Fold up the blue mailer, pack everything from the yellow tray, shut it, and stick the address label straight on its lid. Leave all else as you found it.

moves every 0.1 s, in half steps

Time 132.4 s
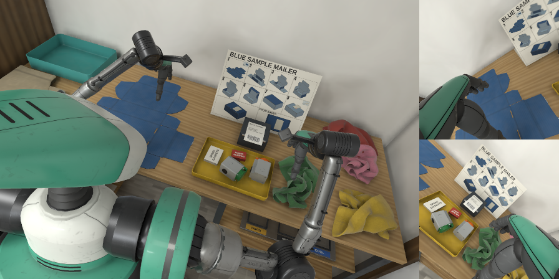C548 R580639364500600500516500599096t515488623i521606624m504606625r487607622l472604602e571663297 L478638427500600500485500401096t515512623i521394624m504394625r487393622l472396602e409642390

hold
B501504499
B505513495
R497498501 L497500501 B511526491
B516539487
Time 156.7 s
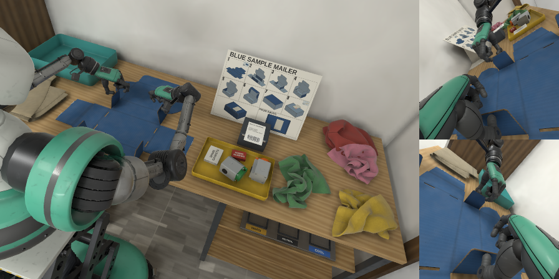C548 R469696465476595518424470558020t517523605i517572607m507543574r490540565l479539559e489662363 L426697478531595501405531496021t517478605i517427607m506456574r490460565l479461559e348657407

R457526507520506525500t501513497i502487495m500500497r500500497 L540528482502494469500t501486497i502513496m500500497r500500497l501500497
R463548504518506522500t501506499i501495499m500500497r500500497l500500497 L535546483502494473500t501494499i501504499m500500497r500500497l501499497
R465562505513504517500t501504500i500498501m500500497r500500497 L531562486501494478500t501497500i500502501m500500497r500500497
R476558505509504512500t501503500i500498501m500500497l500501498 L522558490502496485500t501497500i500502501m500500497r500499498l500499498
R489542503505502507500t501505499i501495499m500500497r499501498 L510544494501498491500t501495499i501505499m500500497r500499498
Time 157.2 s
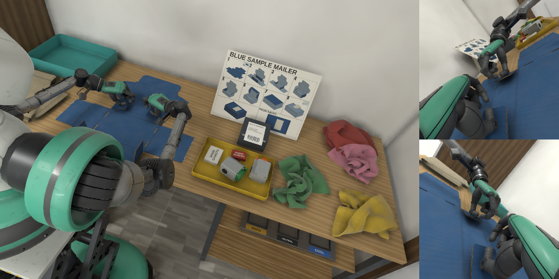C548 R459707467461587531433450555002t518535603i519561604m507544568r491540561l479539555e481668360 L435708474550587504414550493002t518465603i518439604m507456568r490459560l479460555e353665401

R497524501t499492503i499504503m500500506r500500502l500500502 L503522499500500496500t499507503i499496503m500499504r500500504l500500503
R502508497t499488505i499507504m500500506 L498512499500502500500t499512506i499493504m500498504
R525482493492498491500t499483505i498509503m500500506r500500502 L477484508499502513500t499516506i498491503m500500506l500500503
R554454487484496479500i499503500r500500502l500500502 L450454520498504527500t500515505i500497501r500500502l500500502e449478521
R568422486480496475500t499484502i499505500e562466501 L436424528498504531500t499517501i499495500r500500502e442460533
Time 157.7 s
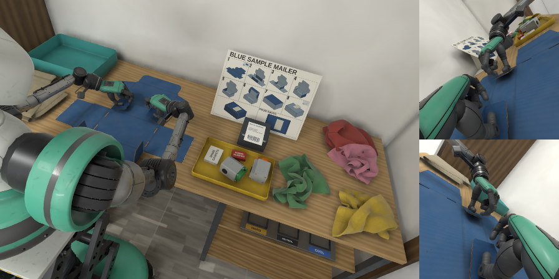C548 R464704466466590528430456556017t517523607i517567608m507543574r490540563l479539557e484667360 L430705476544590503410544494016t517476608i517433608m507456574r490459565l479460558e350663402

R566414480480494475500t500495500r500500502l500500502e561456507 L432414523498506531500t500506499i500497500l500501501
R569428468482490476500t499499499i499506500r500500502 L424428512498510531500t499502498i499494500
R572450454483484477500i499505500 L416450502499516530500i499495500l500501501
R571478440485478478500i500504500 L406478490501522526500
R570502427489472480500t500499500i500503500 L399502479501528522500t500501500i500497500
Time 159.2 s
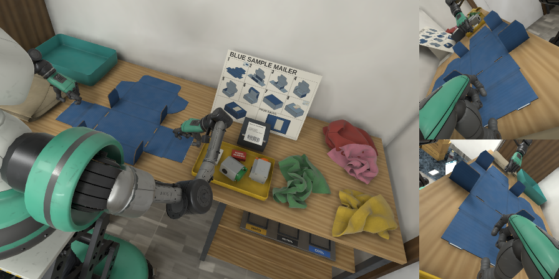C548 R505705425493600503407493537029t516517607i516577608m507543575r490540566l478539559e509662339 L374707465507600499403507523029t516483607i516423607m507456574r490460566l478461560e318656398

R498500499
hold
hold
hold
R503526499500498500500 L498526499
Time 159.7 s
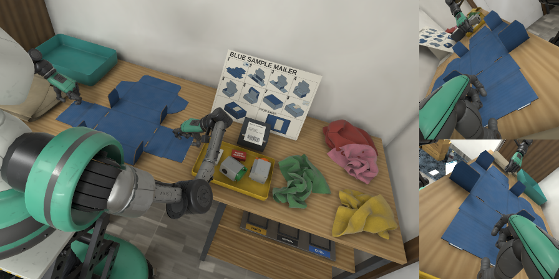C548 R505705425493600502407493537029t516517607i516577608m507543575r490540566l478539559e509662339 L374707465507600498403507523029t516483607i516423607m507456574r490460566l478461560e319656398

R503548499 L495550497
R501548498 L493554496
R499528502 L491546499
R491510504 L504516500499500497500
R483510506 L512514495t499503501
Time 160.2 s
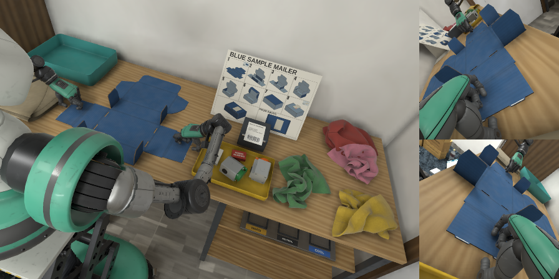C548 R505712425494600503407493536029t516517607i516577608m507543575r490540566l478539559e507663340 L374714465506600499403506523027t517482606i516423607m507456574r490460566l478461560e320658398

R477508508 L519512495t499503501
R479508509 L520514493
R483508506 L520514493
R485504505 L515510495
R488496505 L515502495e499498502
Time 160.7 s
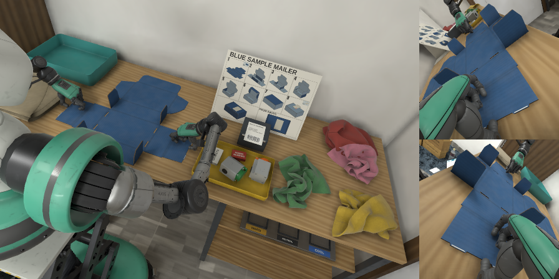C548 R501712426495600502407494536030t516515607i516577608m507543575r490540566l478539559e506664340 L377713464506600499403506523032t515486608i516423607m507456574r490460566l478461560e321659398

R491488504 L512494495t500498499
R489476503 L512482495
R486464504t500504498 L515468495t500496498
R479454504502500501500t500505497 L521454491t500495498
R473450507t499506497 L528450488t500493497
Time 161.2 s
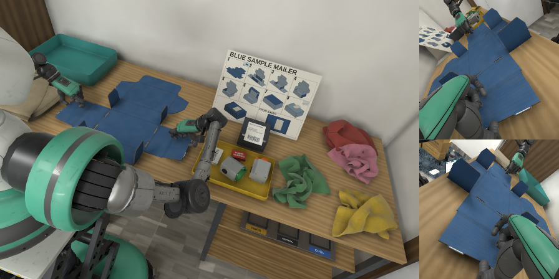C548 R500706427494600502407494536032t517513609i516577608m507543575r490540566l478539559e507663340 L378708464506600499403506523033t516488609i516423607m507456574r490460566l478461560e319657398

R459450511501500505500t499507497 L541450484499502495500
R447454516503500511500t499507496 L555454481497502489500t500492496
R434464520507498520500t499508496 L568464477494502478500t500491496
R428480521510498531500t499503499i500497500 L575480474490502469500t500496499i500502501
R433502521511498536500t500501500i500497499m500500499 L571504476488502465500t501498500i500503500
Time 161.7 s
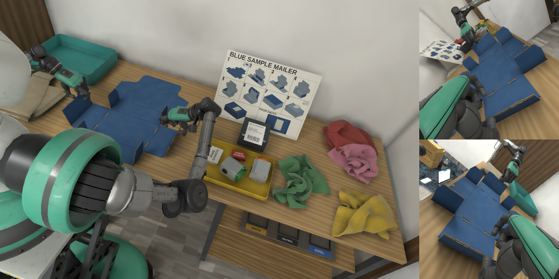C548 R488693430484598508408482536024t515521605i516577608m507543575r490540566l478539559e505664341 L390695460518598497404519523024t515479605i516423607m507456574r490460566l478461560e320657398

R442518520511500536500t502504500i501492497m500500497r500501498l501500498 L562522480488500465500t502496500i501509498m500500498r500500498l500499498
R452536516511500534500t502511498i502486495r500500497 L548540484489500466500t502490498i502514495m500500497r500500497l501500497
R461544512510500531500t502511498i502486495m500500497l501500497 L539544488491500467500t502488498i502515495m500500497l501499497
R473540507510500527500t501506499i501494499m500500497r500500497 L528540491493500473500t501494499i501506499m500500497r499500497l501499497
R479540504509500521500t501504500i500497501m500500497r500500497l500500498 L521540491494500478500t501495500i500504501m500500497r499500497
